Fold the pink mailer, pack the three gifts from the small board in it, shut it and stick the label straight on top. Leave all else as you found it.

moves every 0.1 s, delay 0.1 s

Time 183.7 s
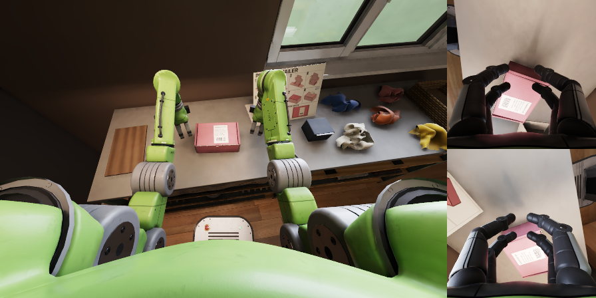C561 R538645357500600500468500405018t518483647i518517647m482517646r482483646e544604283 L451643355500600500463500593041t518529647i518472647m482472647r482528646e449603281 E500560

hold
hold
hold
hold
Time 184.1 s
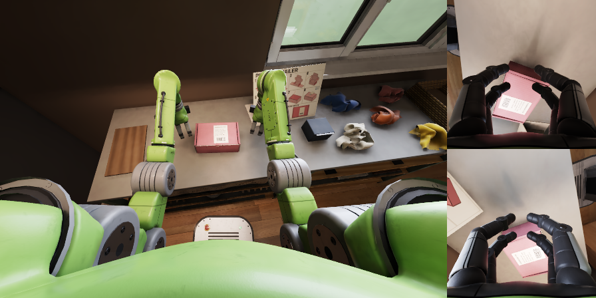C561 R538645357500600500468500405018t518483647i518517647m482517646r482483646e544604283 L451643355500600500463500593041t518529647i518472647m482472647r482528646e449603281 E500560

hold
hold
hold
hold
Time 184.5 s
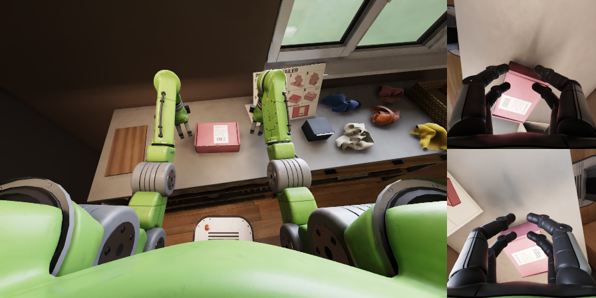C561 R538645357500600500468500405018t518483647i518517647m482517646r482483646e544604283 L451643355500600500463500593041t518529647i518472647m482472647r482528646e449603281 E500560

done
